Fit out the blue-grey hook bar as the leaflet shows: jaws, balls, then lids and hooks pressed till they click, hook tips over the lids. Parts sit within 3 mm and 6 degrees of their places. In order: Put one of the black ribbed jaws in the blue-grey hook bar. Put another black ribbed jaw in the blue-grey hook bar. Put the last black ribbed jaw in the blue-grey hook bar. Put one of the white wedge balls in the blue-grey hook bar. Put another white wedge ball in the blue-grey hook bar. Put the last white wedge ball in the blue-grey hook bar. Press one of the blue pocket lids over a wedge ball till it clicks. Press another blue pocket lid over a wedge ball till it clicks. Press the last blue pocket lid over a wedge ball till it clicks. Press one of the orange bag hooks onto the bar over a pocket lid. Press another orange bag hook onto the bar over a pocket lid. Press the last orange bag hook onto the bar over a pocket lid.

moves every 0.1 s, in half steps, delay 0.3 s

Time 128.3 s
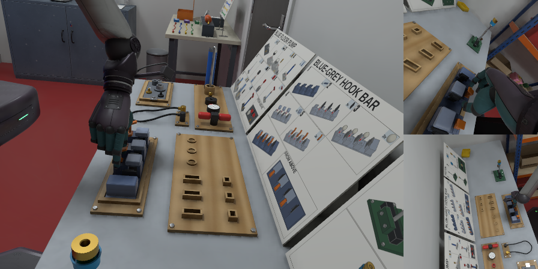C528 R463590395500600498501498400026t515518624i515575626m506544574r490540565l478539559e419463407

R514404500
R533392501502498501500
R550392500
R560402499502498501500
R558422500500498500500
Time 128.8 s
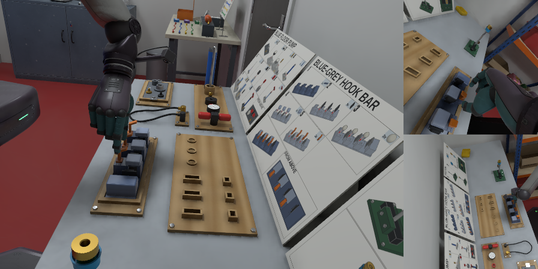C528 R464579395500600499501499400026t515518624i515575626m506544574r490540566l478539560e410458402

R550444500501498498500
R534464499
R518482498
hold
hold
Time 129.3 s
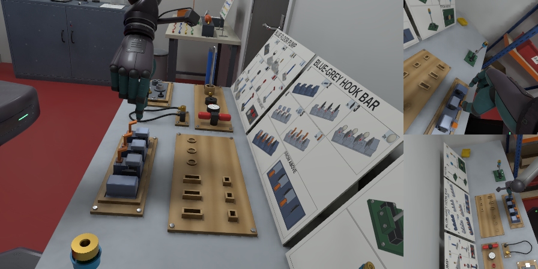C528 R475559395500600499502499400026t515518624i515575626m506544574r490540566l478539560e405456398

hold
hold
hold
hold
R498498499
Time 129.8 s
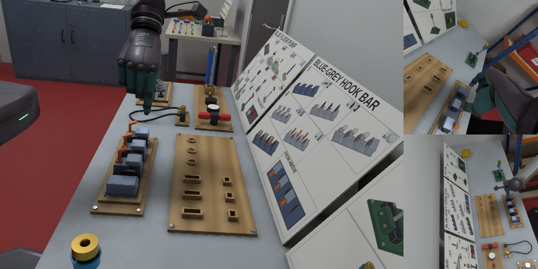C528 R478557395500600500502500400026t515518624i515575626m506544574r490540566l478539560e406456398

hold
hold
hold
hold
hold
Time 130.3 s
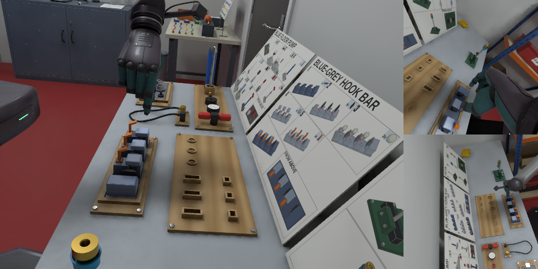C528 R478557395500600500502500400026t515518624i515575626m506544574r490540566l478539560e406456398

done
